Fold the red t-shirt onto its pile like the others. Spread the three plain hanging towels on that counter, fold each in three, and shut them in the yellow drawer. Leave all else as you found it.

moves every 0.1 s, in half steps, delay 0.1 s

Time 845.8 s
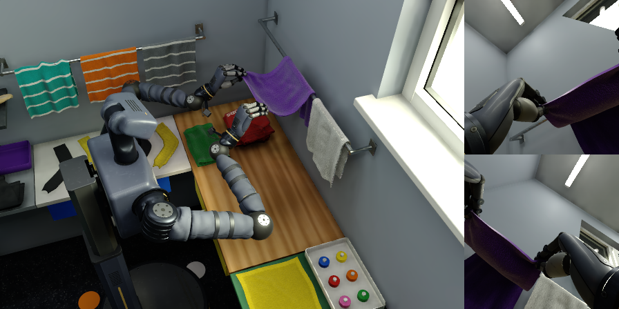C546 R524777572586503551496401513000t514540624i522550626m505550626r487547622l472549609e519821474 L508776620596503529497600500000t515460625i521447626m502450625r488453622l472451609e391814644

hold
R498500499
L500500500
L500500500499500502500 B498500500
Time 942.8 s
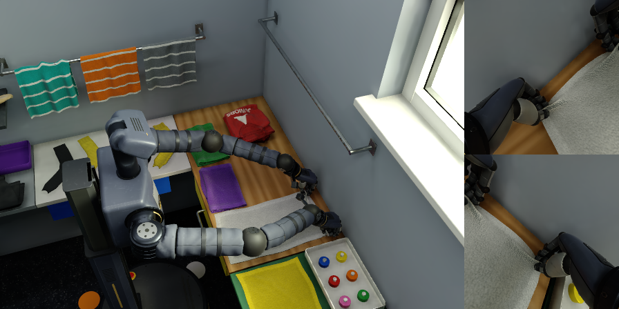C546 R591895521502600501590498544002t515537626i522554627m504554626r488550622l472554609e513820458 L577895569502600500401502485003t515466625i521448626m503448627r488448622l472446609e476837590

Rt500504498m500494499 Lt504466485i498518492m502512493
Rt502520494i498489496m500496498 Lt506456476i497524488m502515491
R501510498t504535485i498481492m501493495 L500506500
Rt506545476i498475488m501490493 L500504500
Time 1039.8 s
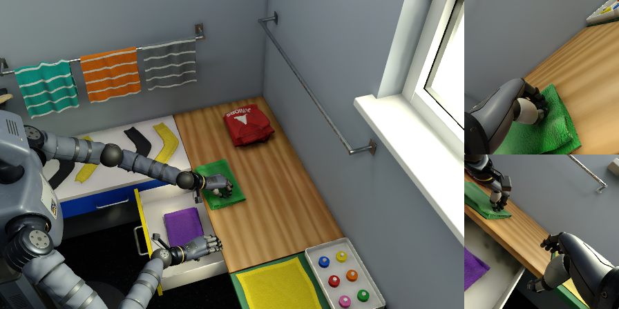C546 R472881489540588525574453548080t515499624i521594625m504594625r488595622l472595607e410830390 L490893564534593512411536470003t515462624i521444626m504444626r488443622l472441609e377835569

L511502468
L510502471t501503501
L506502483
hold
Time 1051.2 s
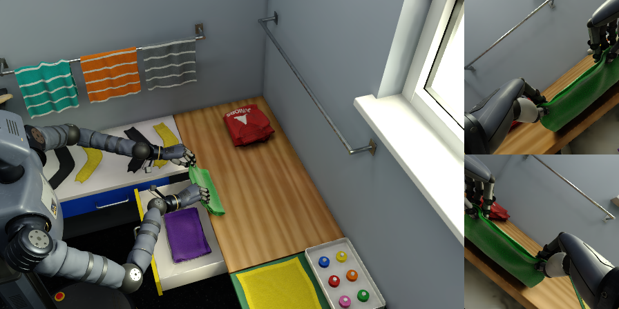C546 R467872545552579533567439542001t515538625i522554627m503554626r488547622l473549609e412844439 L452872589561579505421562494002t516462625i522444627m506446627r488456620l472451610e326838602

hold
R498486499499500502500 L500486500500500504500
R498474499497500505500 L500472500499500506500
R498468499496500507500 L498464499501500507500m499515492
R497466496496500509500e521478499 L497466496500500509500
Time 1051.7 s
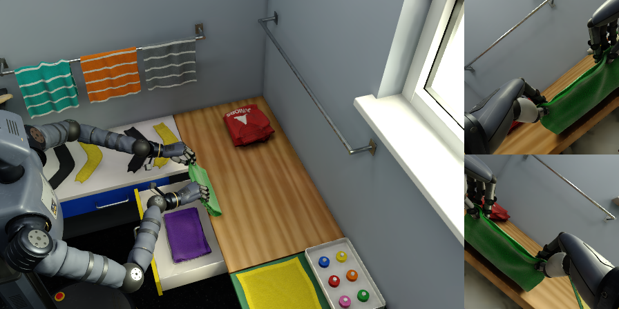C546 R467868545550581532568441543001t515538625i522554627m503554626r488547622l473549609e413843439 L452868589559581505420559494002t516462625i522444627m505446627r488456620l472451610e327835604

R496464496494500508500e521476497 L496464496499500511500
R492468494494500508500e517480497 L492466494499500511500t505456475i496529486
R490474493495500511500 L490472493498500513500
R488480492493500510500 L489480490498502513500e508460520
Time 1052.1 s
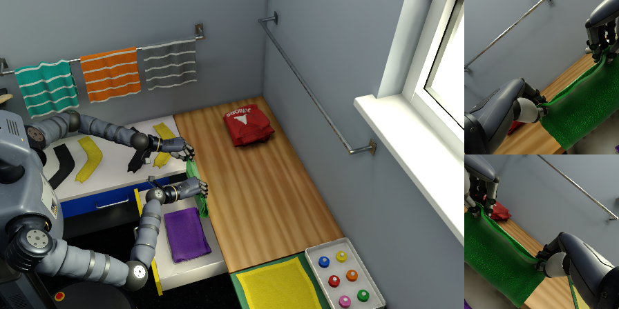C546 R465861544544585529572447545001t515538625i522554627m503554626r488547622l473549609e417838438 L451861588552585505415553493001t515462625i522444627m501447627r488457619l472451610e329826610

R482488487493500510500 L483488485498502513500
R477496480495500511500 L477496480498500513500
R469498472492500512500 L468500471500500513500
R460500464492500512500 L462500464500500513500
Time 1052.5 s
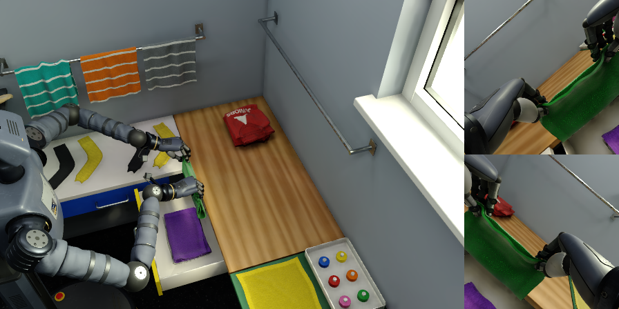C546 R460859541537589525576455548001t515538625i522554627m503553626r488547622l473549609e419836437 L446859584544590503411544493001t515462625i522444627m501447626r488457619l472451610e329819613

R456502458492500512500e500500469 L458500459500500513500
R456504454492502512500e501498467 L455502456499500515500m504514493
R459504456492500512500 L459502456499500515500
R466506456491500513500 L466504456499500515500
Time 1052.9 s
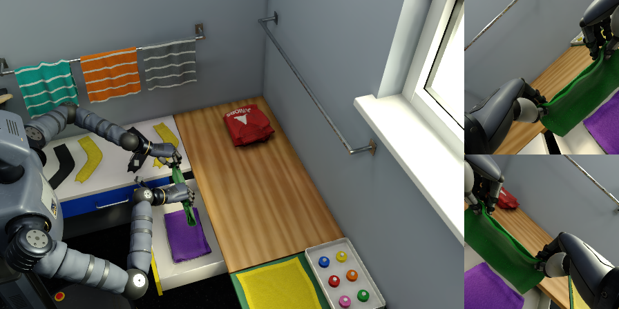C546 R450860531530594519579465550001t515538625i522554627m503553626r488547622l473549609e418837430 L436860575534594503406534493001t515462625i522444627m501447626r488457619l472451610e328818614

R471508455491500513500 L471510455498500517500
R474514454490500515500 L474516454498500517500
R476520455490500515500 L474520454498500517500
R479524456491500513500 L477522455499500515500
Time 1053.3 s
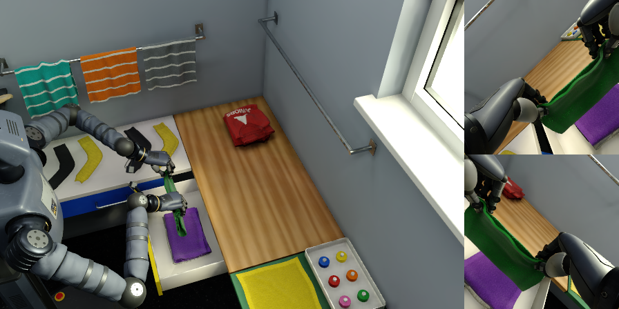C546 R443863521519597513582477552001t515538625i522554627m503553626r488547622l473549609e418837423 L429863564523597502403523493001t515462625i522444627m501448627r488457619l472451610e330819612

R481524462491500513500 L481524462499500515500
R482526469491500513500 L482526469499500515500
R485528477492500512500 L484526479500500513500
R487528485493500510500e498500490 L487528485498500513500
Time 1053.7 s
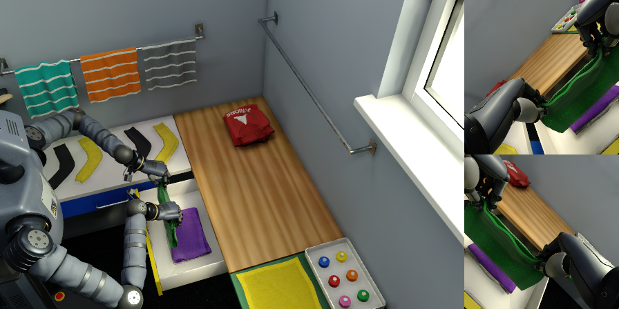C546 R439868513510599507584488553001t515538625i522554627m503553626r488547622l473549609e416838417 L425868556512599501401512493001t516462625i522445627m501448626r488457619l472451610e335823610

R488528488494500508500e498500495 L490530488499500511500
R492530489495502506500e496504496 L491530491500500509500
R494530490495502506500 L492530494501500507500
R495530493497500505500 L494528495499500506500
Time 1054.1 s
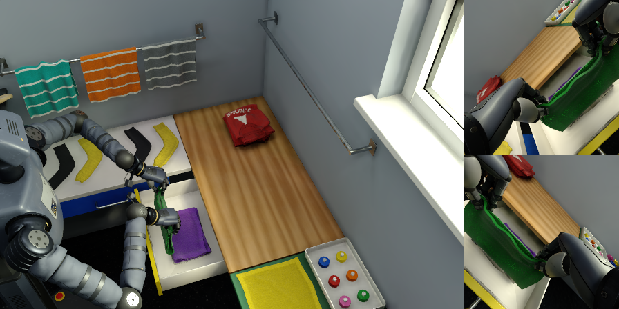C546 R436875510504600503585495553001t515538625i522554627m503553626r488547622l473549609e415838415 L422875553504600500400504493001t516462625i522445627m501448626r488457619l472451610e337826608

R496528496497500505500 L495528497499500506500e504502497
R497524496496500504500 L496524500499500506500
R496514498 L497514501
hold
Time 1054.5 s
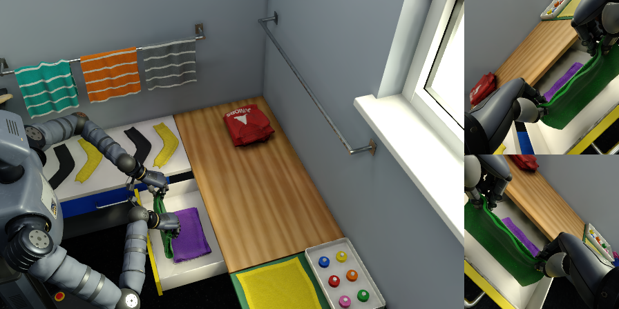C546 R435881509500600501585500553001t515538625i522554627m503553626r488547622l473549609e414840415 L421880553500600500400500493001t516462625i522445627m501448626r488457619l472451610e337827607

hold
hold
hold
hold
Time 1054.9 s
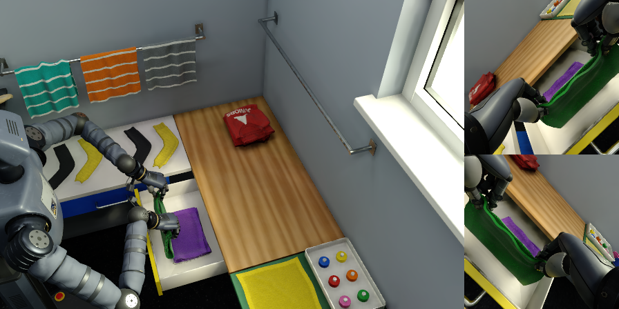C546 R435881509500600500585500553001t515538625i522554627m503553626r488547622l473549609e413840415 L421881552500600500400500493001t516462625i522445627m501448626r488457619l472451610e337827607

hold
hold
hold
hold
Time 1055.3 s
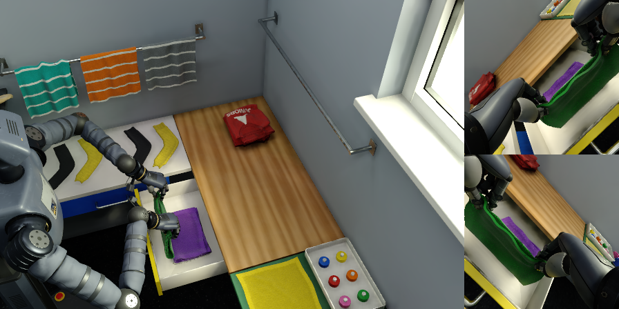C546 R435881509500600500585500553001t515538625i522554627m503553626r488547622l473549609e413840415 L421881552500600500400500493001t516462625i522445627m501448626r488457619l472451610e337827607

hold
hold
R502506501 L501504503
R504512500 L503512504
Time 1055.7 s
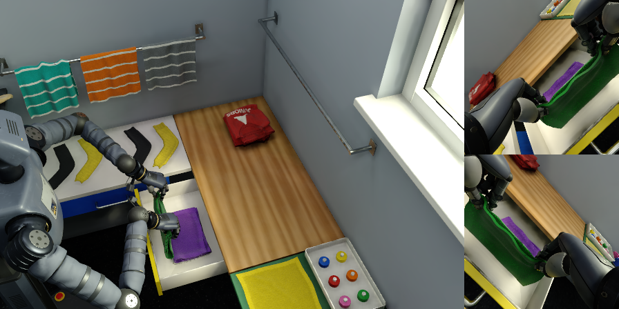C546 R435881509500600500585500553001t515538625i522554627m503553626r488547622l473549609e413840415 L421881552500600500400500493001t516462625i522445627m501448626r488457619l472451610e337827607

R506516501 L507516504
R510520503 L509518504503500499500
R513522504 L511522505
R518522504 L514524507
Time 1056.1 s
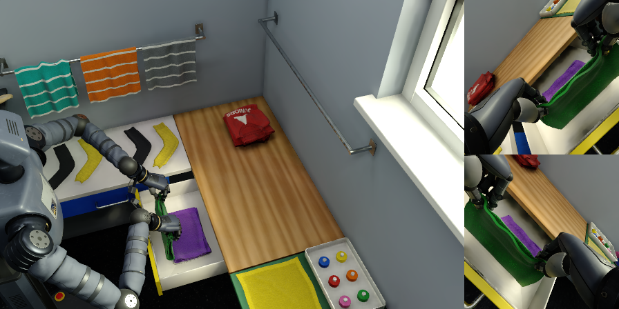C546 R436885510500600500585500553001t515538625i522554627m503553626r488547622l473549609e413841415 L422885553500600500400500493001t516462625i522445627m501448626r488457619l472451610e338829606

R522522506 L520524510500498500500
R527522509 L526524511
R532524511 L531524513
R537524511 L536524513
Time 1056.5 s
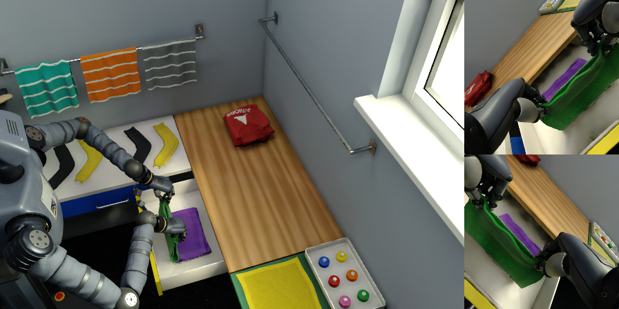C546 R441890512500600500585500553001t515538625i522554627m503553626r488547622l473549609e412842417 L427890555500600500400500492001t516462625i522445627m501448626r488457619l472451610e340831604

R537526511 L536526513
R535526511 L533528514
R531526509 L530526512
R529526510e507496517 L528526511
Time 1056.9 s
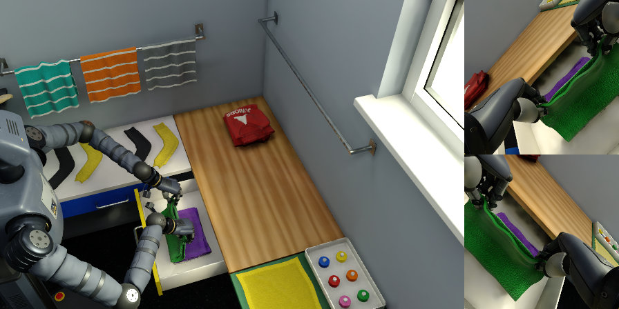C546 R449896514500600500585500553001t515538625i522554627m503553626r488547622l473549609e413842420 L434896557500600500400500492001t516462625i522445627m501448626r488457619l472451610e344833601

R527524509e507496517 L526524511
R522520506 L522520511
R512510504 L513510506
R504502500
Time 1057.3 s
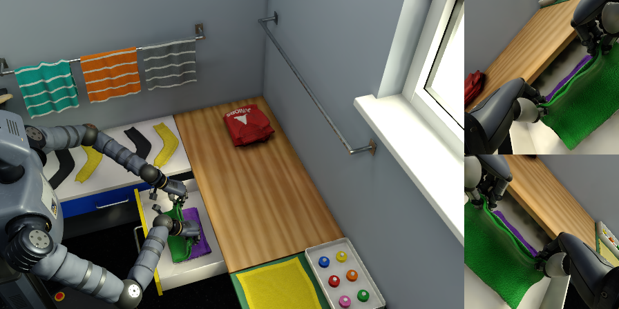C546 R453901516500600500585500553001t515538625i522554627m503553626r488547622l473549609e413842424 L439901559500600500400500492001t516462625i522445627m501448626r488457619l472451610e347835598

hold
hold
R509508504497498501500 L508510506
R517518506 L517520511501500503500
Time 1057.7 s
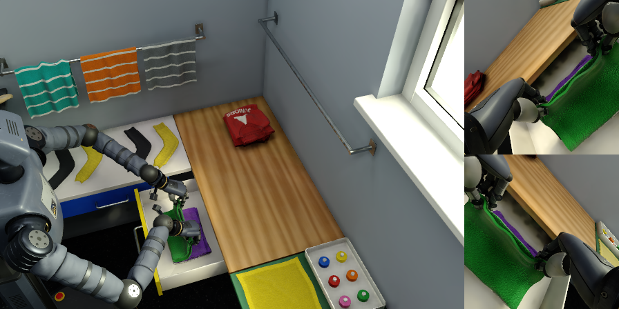C546 R454902516500600500585500553001t515538625i522554627m503553626r488547622l473549609e413842424 L440901559500600500400500492001t516462625i522445627m501448626r488457619l472451610e347835598

R522524509 L521526512
R524528510499500502500 L523526511499500502500e521498490
R522528509496500503500 L520528510498500504500
R519526507496500503500 L519526512500500504500
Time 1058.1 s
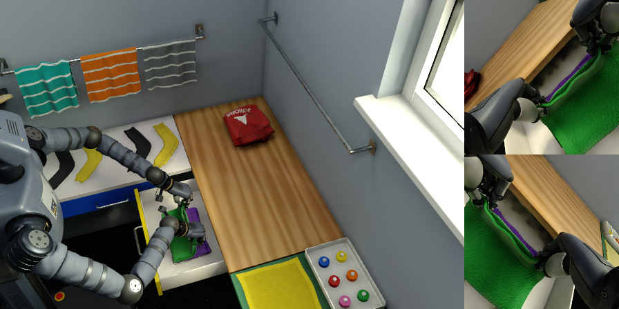C546 R458907518498600499584502554001t515538625i522554627m503553626r488547622l473549609e414842428 L444907560498600500400498492001t516462625i522445627m501448626r488457619l472451610e351836595

R514522507498500504500 L515522510
R511516505498500504500 L510516507501500503500
L504508504
R503502499
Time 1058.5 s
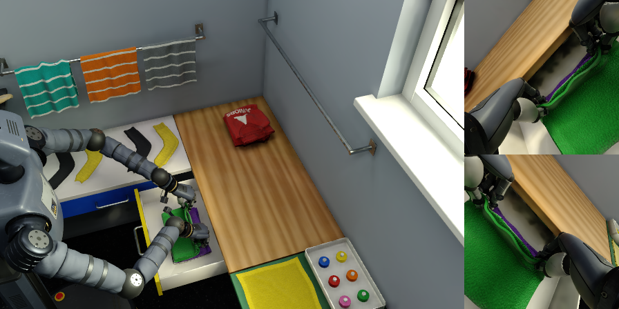C546 R461912519495600497584505554000t515538625i522554627m503553626r488547622l473549609e414842434 L447912562495600500400495493001t516462625i522445627m501448626r488457619l472451610e355836592

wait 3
R502498501 L501500503t505456476i496528487
R504496502501500498500t503530485i498483493m501495496r499506501l498506501 L503498504501500498500t503469485i498518492m503506495r499493502l499495500
R506494501502500496500t501503496i499504498m501510499r499514501l498516501 L504494504500500496500t500497496i499495499m503489499r499482503l498482501
R504494500503500495500t499483499i499517499m501516499r499522500l499523501 L504492504500500496500t499517499i498483498m502480499r498471503l500475500
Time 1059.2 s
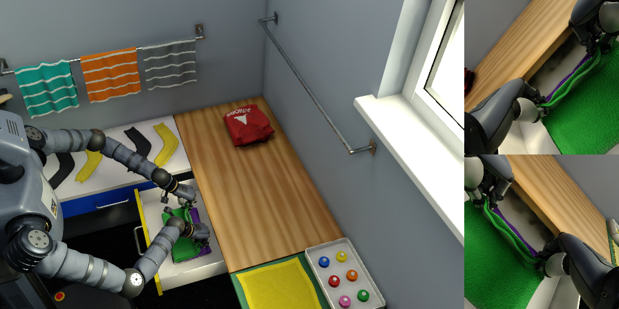C546 R461912519496600497584505554001t516538625i523554627m503553626r487549622l472550610e414842434 L447912562496600500400496493001t516462625i523445627m501447627r488455620l472450610e355836592

R502492501503502495500t499480500i499520499m501514499r500517500l502521499 L504492502500500496500t498521499i498480499m502485498r500480501
R500488500503502495500t500480500i498518498m500514500r501509499 L503488499501500494500t499520500i498484498m501487499r501491499
R500484500504500493500t500493500i499507499m500507500r501507499 L500484500502500492500t500508500i499495499m500495500r501494499l501495499
R498480499506500492500t500499500i500501500 L498480499501500489500t500501501i499501500
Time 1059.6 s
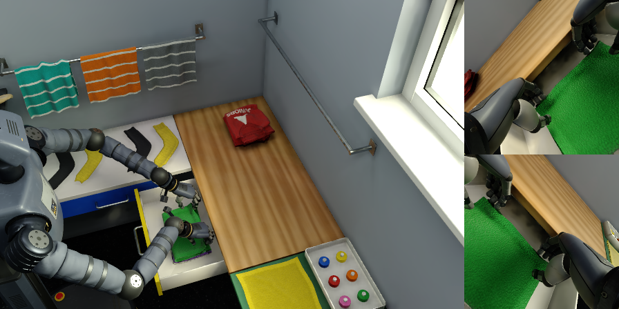C546 R462910519500600499585500553038t515520624i521574625m504571625r487570622l473575610e413843432 L448910562500600500400500493039t515480624i522425625m504428624r487430622l472426610e354836593

R496476500506500492500i500498501 L497476501501500489500
R496472498504500491500t500501500 L496472500501500489500t500498500r500499500
R491466496507500490500i500499500 L488466496500500487500
R482462491508500488500 L481462497500500487500
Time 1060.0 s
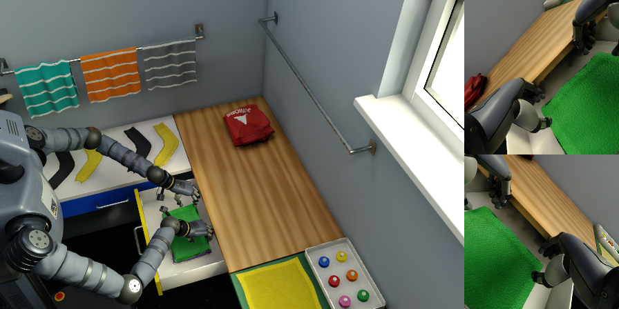C546 R462904519507600503584492553041t515519624i521575625m504574625r487575621l473577609e413843428 L448905562508600501401508493041t515481625i521426625m504425625r487425621l473423609e350836595

R476460486508500488500e494500462 L473460496500500487500
R469458485508500488500e494498462 L466458492502500487500
R469462487504500491500 L466462492501500489500
R472468489504500493500 L471468495500500491500
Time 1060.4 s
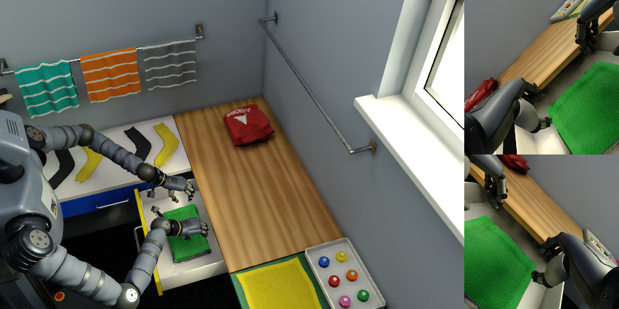C546 R457895517516598510583481552041t515519624i521574625m504574625r487575621l473577609e411843420 L442896561518598502402518493040t515481624i521426625m504425625r487425621l473423609e341836599

R486482493 L484482497
L496494498
hold
hold
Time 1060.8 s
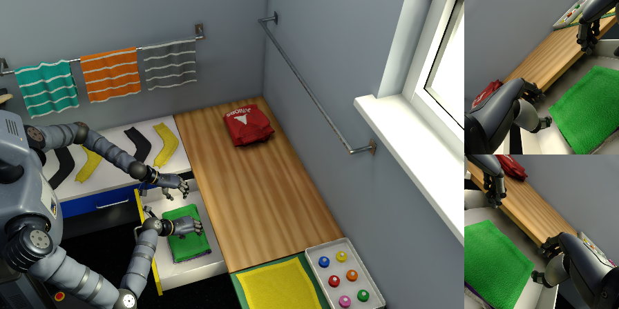C546 R454891515519597511583478552041t515519624i521574625m504574625r487575621l473577609e410844417 L439891560522598502403522493040t515481624i521426625m504425625r487425621l473423609e337835601

hold
hold
R499490488501498498500t500491500i500509500m500509500r500509500l500508500 L485492490501498498500t500495500i500505500m500505500r500505500l500505500
R500482478504498497500t500483500i500517500m500517500r500516501l499517498 L471482481
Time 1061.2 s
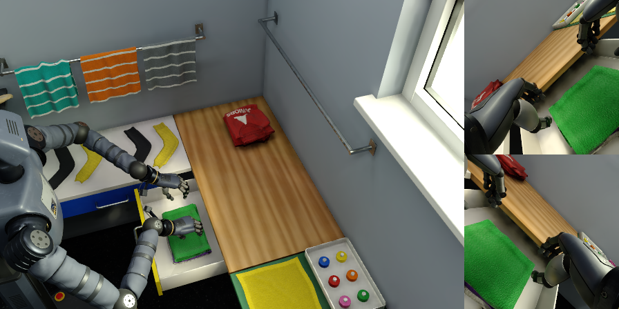C546 R454891515519598511583478552041t515519624i521574625m504574625r487575621l473577609e410844417 L439891561522598502403522493040t515481624i521426625m504425625r487425621l473423609e337835601

R500480469504500497500t500482500i500518500m500518500r500518500l499517497 L463478475502496496500i500505500m500505500r500505500l500505500e481500506
R499478466502500496500m500511500 L460478472500496496500t500495499m500501500
R500474464503500495500l500503499 L458482468500496496500t501485496i500508498m500503499
R500472460503500495500 L456482467500494496500t500497500i500503500m500501500
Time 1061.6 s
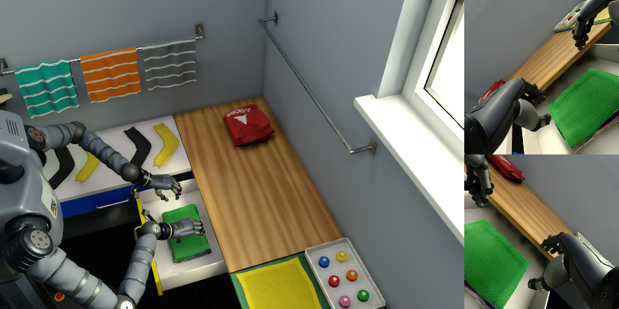C546 R454887509521597513582475552078t515501624i521593625m504593625r487594622l472595607e410842410 L431887555524597503404525490029t515475624i521432625m504431625r487431621l473429609e333836602

R500472455504500496500 L451486463500494496500t501492498i500505499m500504499
R499472453504500496500 L449488459502496496500t499508502i500496501m500499501
R499474453503500495500e493476447 L448490456502496496500e481518488
R500474451504500493500e491474446 L446494456500494496500e481522484
